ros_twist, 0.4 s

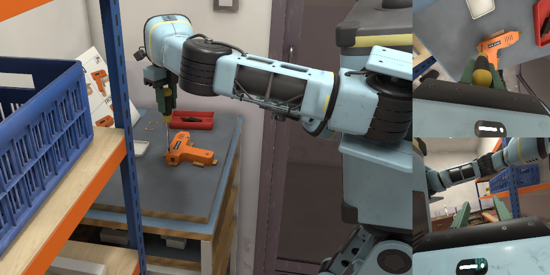R 275 34 1119, 10 90 42, 99 -11 1, 52. L 559 68 1071, -2 1 -100, -36 -93 0, 29. Base. Camera 15 989 1571, 36 -79 -49, -91 -42 0

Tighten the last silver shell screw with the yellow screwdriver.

right_twist: {linear: {x: 0.000, y: 0.000, z: 0.000}, angular: {x: 0.00, y: 0.00, z: 0.00}}
right_gripper: {position: 0.052}
left_twist: {linear: {x: 0.006, y: 0.004, z: -0.001}, angular: {x: -0.02, y: 0.00, z: -1.14}}
left_gripper: {position: 0.000}
cmd_vel: {linear: {x: 0.000, y: 0.000}, angular: {z: 0.000}}
